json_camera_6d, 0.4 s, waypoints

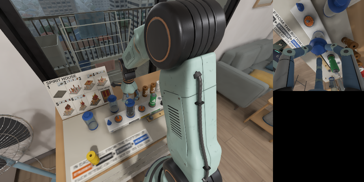R -42 50 703, 0 70 71, 55 -59 59, 42, tips 0 -29 146, 27 13 146, -23 16 145. Base. Camera 749, 0 -70 -71
{"arm": {"position": [-0.042, 0.050, 0.703], "rotation": [-0.836, -0.392, 0.384, 0.549, -0.593, 0.589], "gripper": 0.042, "thumb": [0.000, -0.029, 0.146], "index": [0.027, 0.013, 0.146], "middle": [-0.023, 0.016, 0.145]}, "base": [0.000, 0.000, 0.000]}

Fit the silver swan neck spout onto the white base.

{"arm": {"position": [0.018, 0.015, 0.710], "rotation": [-0.915, -0.290, 0.280, 0.403, -0.650, 0.645], "gripper": 0.050, "thumb": [0.000, -0.033, 0.147], "index": [0.029, 0.016, 0.146], "middle": [-0.028, 0.017, 0.147]}, "base": [-0.001, 0.000, 0.000]}
